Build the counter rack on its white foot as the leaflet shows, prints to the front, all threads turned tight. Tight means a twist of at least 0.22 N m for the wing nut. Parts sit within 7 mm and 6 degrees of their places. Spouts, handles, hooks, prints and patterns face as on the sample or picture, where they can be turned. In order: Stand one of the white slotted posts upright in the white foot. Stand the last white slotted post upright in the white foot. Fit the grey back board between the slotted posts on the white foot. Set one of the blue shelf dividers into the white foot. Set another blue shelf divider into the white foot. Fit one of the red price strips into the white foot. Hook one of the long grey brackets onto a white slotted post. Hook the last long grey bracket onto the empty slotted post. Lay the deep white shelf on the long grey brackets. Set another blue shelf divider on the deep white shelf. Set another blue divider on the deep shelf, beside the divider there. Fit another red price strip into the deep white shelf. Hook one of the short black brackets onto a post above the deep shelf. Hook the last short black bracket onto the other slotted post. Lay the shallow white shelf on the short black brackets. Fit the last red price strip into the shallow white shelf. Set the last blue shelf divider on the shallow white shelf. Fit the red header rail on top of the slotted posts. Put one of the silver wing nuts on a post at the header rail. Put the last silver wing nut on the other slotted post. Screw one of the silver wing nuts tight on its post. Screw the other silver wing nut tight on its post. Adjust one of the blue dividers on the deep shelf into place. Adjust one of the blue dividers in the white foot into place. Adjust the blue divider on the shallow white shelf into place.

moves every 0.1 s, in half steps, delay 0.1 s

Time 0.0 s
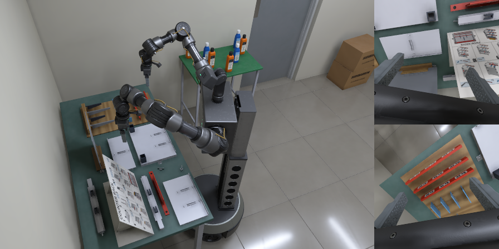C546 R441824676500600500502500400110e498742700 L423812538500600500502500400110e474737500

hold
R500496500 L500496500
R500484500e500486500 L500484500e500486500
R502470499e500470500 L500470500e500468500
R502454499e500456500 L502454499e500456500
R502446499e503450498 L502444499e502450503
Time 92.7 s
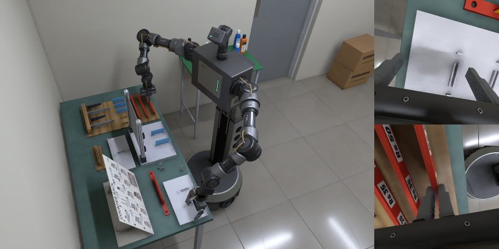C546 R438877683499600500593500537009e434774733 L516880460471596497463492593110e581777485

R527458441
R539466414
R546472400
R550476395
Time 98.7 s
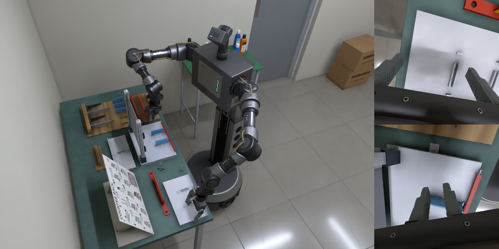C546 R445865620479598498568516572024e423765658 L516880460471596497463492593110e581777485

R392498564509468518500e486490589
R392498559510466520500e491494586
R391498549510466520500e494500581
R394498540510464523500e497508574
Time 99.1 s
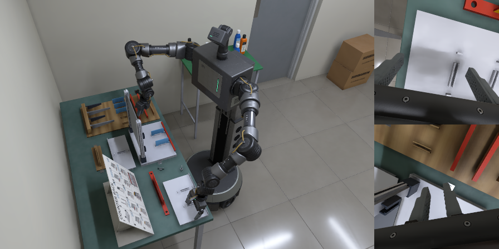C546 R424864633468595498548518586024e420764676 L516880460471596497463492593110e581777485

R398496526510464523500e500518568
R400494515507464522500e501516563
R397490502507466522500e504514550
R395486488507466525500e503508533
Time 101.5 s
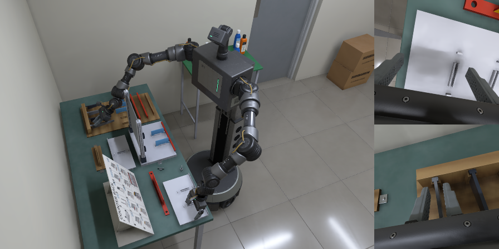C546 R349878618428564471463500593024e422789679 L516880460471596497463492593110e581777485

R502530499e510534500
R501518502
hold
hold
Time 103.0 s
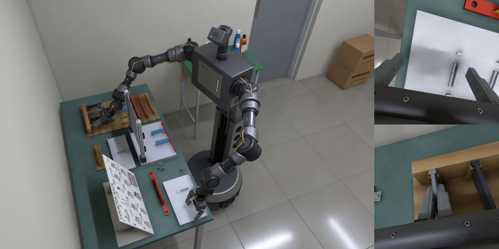C546 R349881618428563471462500593005e424795679 L516880460471596497463492593110e581777485

R500448500500500500500
R500446500
R506450501
R533462513
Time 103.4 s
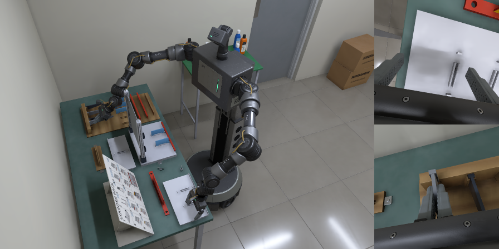C546 R349871618428563471462500593005e422788683 L516880460471596497463492593110e581777485

R565472525499500498500
R595486535e500470566
R607492536499500498500
R612500537500500497500
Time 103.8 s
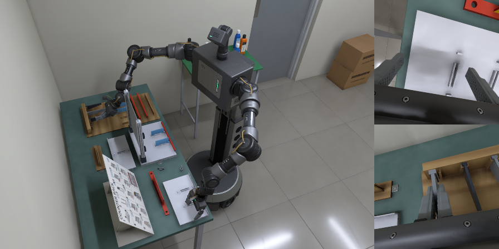C546 R363866623429563471462501593005e421782693 L516880460471596497463492593110e581777485

R614502535
R613502534498500497500
R613502531
R615502527e508508527
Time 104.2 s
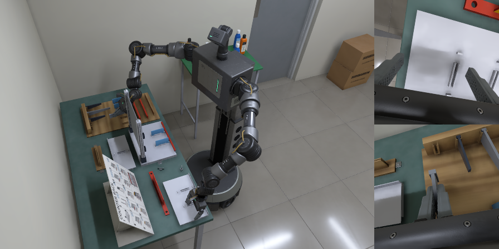C546 R385866630430564470463502593005e423781704 L516880460471596497463492593110e581777485

R618504525500500497500e507510512
R618502517
R615500511499500496500
R608496502e507544499
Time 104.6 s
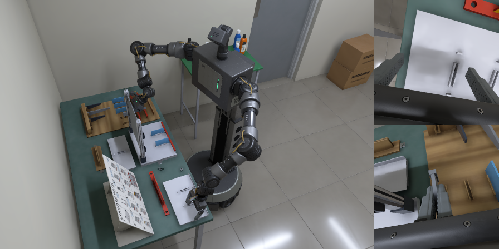C546 R408866634430565470463503593005e424783709 L516880460471596497463492593110e581776485

R597492491e521574514
R590488475499500498500e529592511
R586480454
R575468427
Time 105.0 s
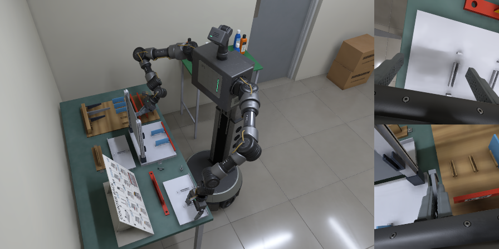C546 R428865632432566470463504593005e428796711 L516880460471596497463492593110e581777485

R560466408
R544466397
R533466393e511550390
R528466392e514540385
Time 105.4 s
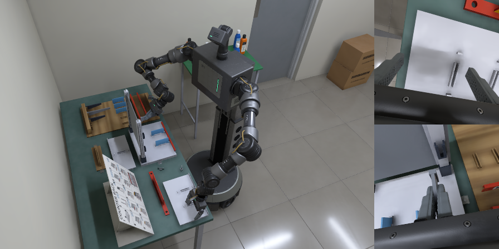C546 R439858614432567470463504593005e431811695 L516881460471596497463492593110e581777485

R525464389e519532384
R528466389501500502500e526528383
R531466390502498503500e530518385
R535468392501498504500e534514387
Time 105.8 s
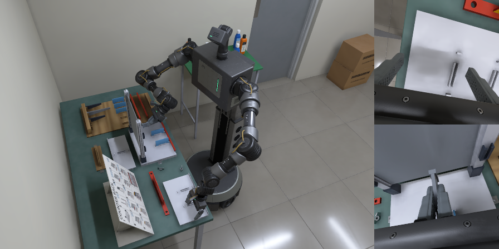C546 R445851589431566470463503593005e436819666 L516880460471596497463492593110e581776485

R540470392e543514390
R543474396500500503500
R544476397502500503500
R535482399502498503500
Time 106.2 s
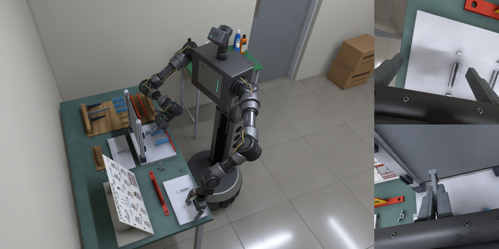C546 R453846568430565471462501593005e446821645 L516880460471596497463492593110e581777485

R516494406
R493508427
R473518455
R467518480498498501500
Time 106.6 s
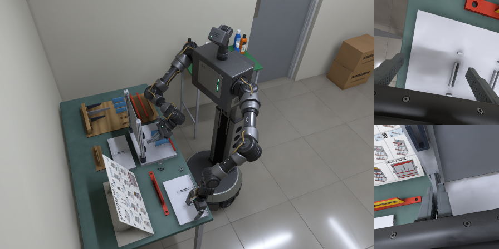C546 R455846553430565471462500592005e453822635 L516881460471596497463492593110e581777485

R479510496
hold
hold
hold
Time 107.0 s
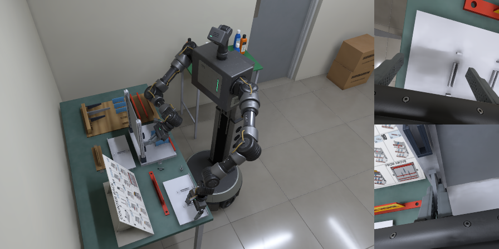C546 R451847552430564470461500592005e453822635 L516880460471596497463492593110e581777485

hold
R496504501500502500500
R492506499
R492508499
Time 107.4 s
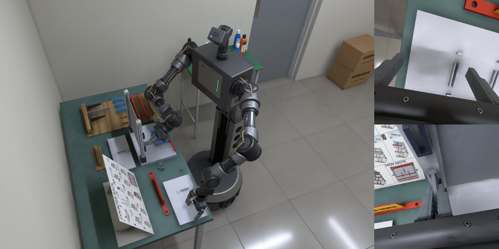C546 R451848552429564471462500592005e453822635 L516880460471596497463492593110e581777485

R494510499
R497512500
R500512500
R501512502
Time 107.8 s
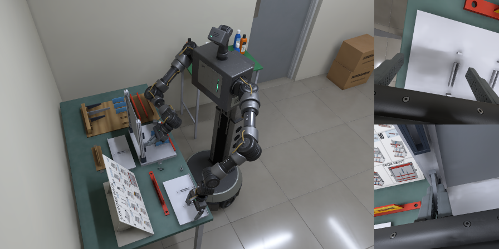C546 R450850551429564471462500592005e454823636 L516880460471596497463492593110e581777485

R501512502
R500512500
R500512500502500499500
R500510500
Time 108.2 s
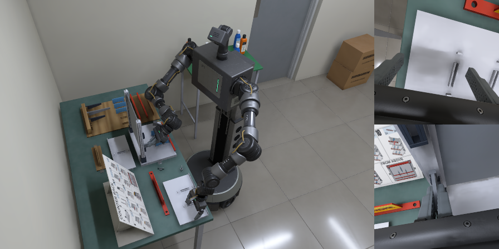C546 R450853551429564471462500592005e454824636 L516880460471596497463492593110e581777485

R500510500
R500512500
R500512500
R501512502
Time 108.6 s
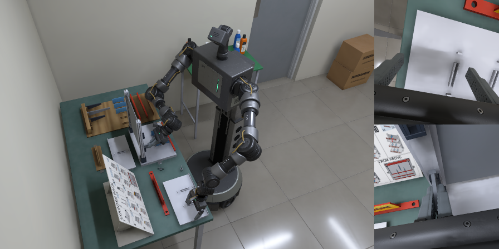C546 R450855551429565471462500592005e455825636 L516880460471596497463492593110e581777485

R501512502
R498514501
R498512501
hold
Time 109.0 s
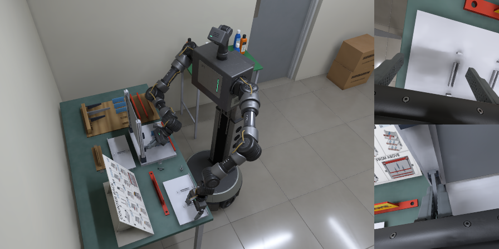C546 R450857551429565471462500592005e455825637 L516880460471596497463492593110e581777485

R501504502
hold
hold
R500500500500500500500
hold
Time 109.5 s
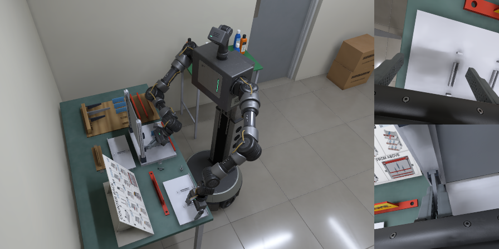C546 R450858551429564471462500592005e455825637 L516880460471596497463492593110e581777485

hold
hold
R500500500500500500515
hold
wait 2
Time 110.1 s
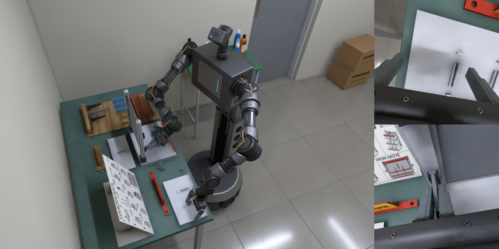C546 R450858551429564471462500592016e455825636 L516880460471596497463492593110e581777485

R500498500
R498486501502500499500
R498468501
R500448500
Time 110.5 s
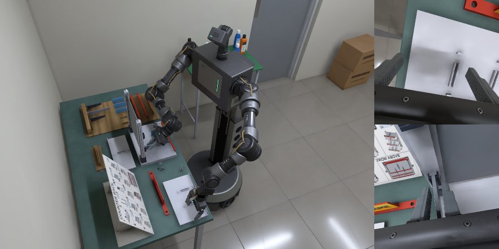C546 R450856551429564471462499592020e455825636 L516880460471596497463492593110e581777485

R501436504
R493450536499498498500
R482476578499494498500
R472506608499492498500e444508604
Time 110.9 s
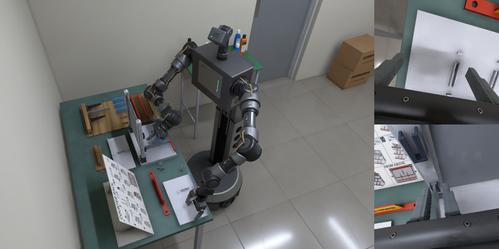C546 R449846555430565470461500592020e452823637 L516881460471596497463491593110e581777485

R470522615496490498500e444504617
R472532613496490498500
R473536612498490497500
R472536608499490498500
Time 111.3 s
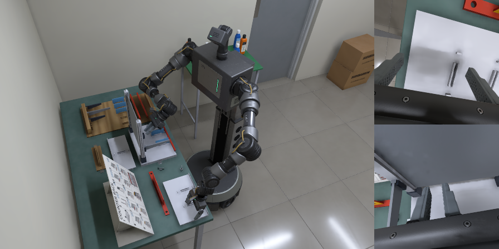C546 R443851580433565463454503589020e440824666 L516880460471596497463492593110e581777485

R471536609499490498500
R470536607499490498500e477468632
R468534606498492497500e481458629
R474526584498494497500e488460601
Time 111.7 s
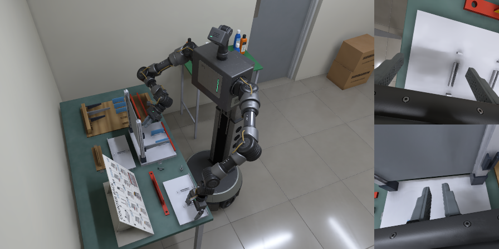C546 R438857599436565458448504586020e436821686 L516880460471596497463492593110e581777485

R482516555499496498500e495470568
R487512535500496500500e497476545
R488510530500496500500e493470536
R489510529499496498500e480452520
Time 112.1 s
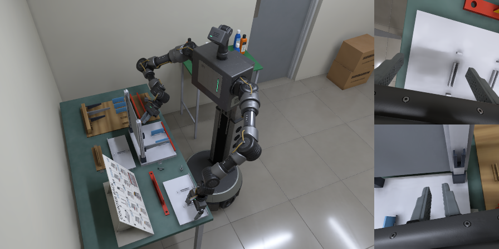C546 R434860610438565456446505584020e434813702 L516880460471596497463492593110e581777485

R488510530e458412492
R483510536499498498500e453390473
R472508542e466410486
R469510547e493456526
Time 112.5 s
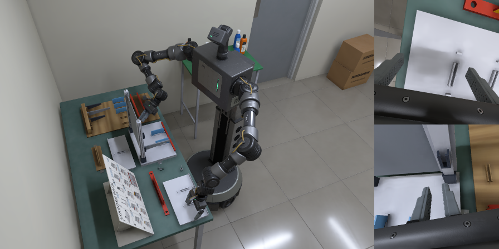C546 R430862616440565454444507582020e427798702 L516880460471596497463492593110e581777485

R469508547e510486555
R463506547e517494568
R438502554501502502500e518474575
R412498559501504502500e515454572
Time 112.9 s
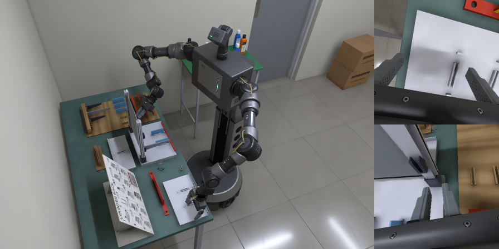C546 R423863625440565454444507583020e427792710 L516880460471596497463492593110e581777485

R396492556501506502500
R390488548503508500500
R385486541504510502500
R384484537502510503500
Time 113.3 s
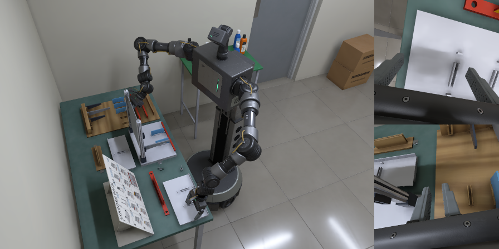C546 R402862636437565457448505585020e430783722 L516880460471596497463492593110e581777485

R386486533501510502500
R384484530501508502500
R384486527502508503500e492484486
R384488527502510503500e488486479
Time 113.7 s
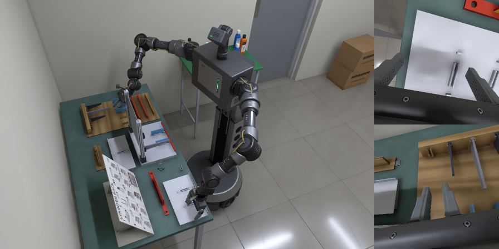C546 R379859642434565462453503588020e430779725 L516880460471596497463492593110e581777485

R383494525502510503500
R381500527501510502500
R384508524501508502500
R389520523502508503500
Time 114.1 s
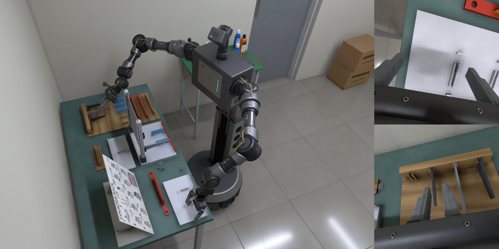C546 R355858647431564467459502591020e427777719 L516880460471596497463492593110e581776485

R402544518502506503500
R424562513501504502500
R455564507
R480552503501502502500
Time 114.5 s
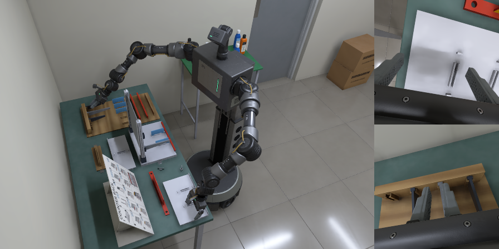C546 R336869651429564470462501593020e424786705 L516880460471596497463492593110e581776485

R497530500
hold
R503502500
hold
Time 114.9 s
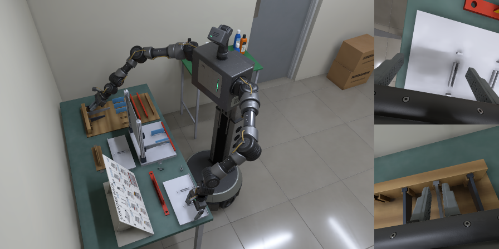C546 R336872651428564471463500593020e424789703 L516880460471596497463492593110e581776485

hold
hold
R498520497
R498540497
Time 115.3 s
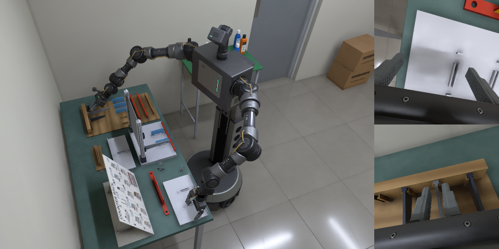C546 R336874651428563471463500593020e424790702 L516880460471596497463492593110e581776485

R499554496
R499548498
R500532500
hold
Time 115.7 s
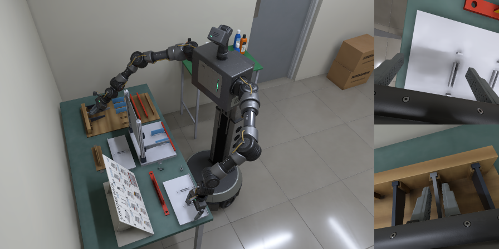C546 R335883650428564471462500593020e426798697 L516880460471596497463492593110e581777485

hold
R501498502500500500480
hold
R500500500
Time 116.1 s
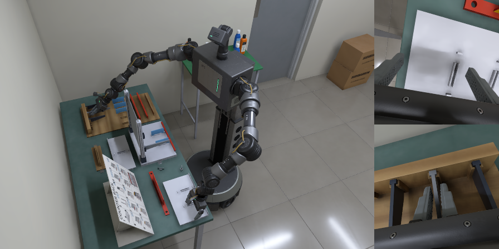C546 R335883651428563471463500593008e426798697 L516880460471596497463492593110e581776485

hold
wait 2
R500484500
R500466500e491468515
R500452500
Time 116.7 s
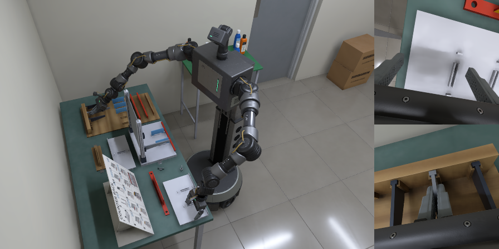C546 R335880651429564471463500593005e425795699 L516880460471596497463492593110e581777485

R500446500
R500446500
R504448499
R527450492498500501500
